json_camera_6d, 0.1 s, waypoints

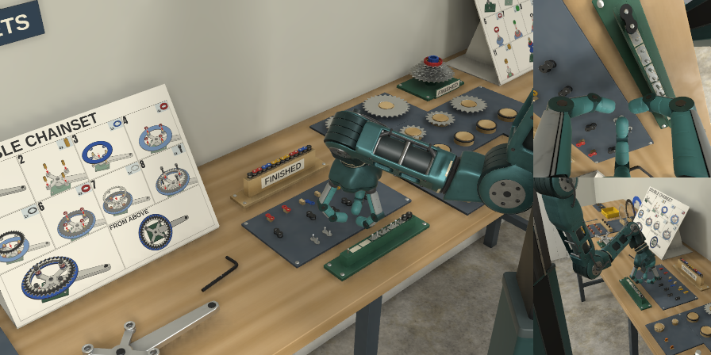R 166 82 1317, 3 83 56, -36 53 -77, 22, tips 0 -20 137, 16 10 136, -17 10 137. Base. Camera 843, -3 -83 -56
{"arm": {"position": [0.166, 0.082, 1.317], "rotation": [0.934, 0.178, -0.309, -0.356, 0.533, -0.768], "gripper": 0.022, "thumb": [0.000, -0.020, 0.137], "index": [0.016, 0.010, 0.136], "middle": [-0.017, 0.010, 0.137]}, "base": [0.000, 0.000, 0.000]}

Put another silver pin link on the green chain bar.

{"arm": {"position": [0.116, 0.096, 1.324], "rotation": [0.659, 0.407, -0.633, -0.751, 0.392, -0.531], "gripper": 0.022, "thumb": [0.000, -0.020, 0.137], "index": [0.016, 0.010, 0.136], "middle": [-0.015, 0.009, 0.137]}, "base": [0.000, 0.000, -0.001]}
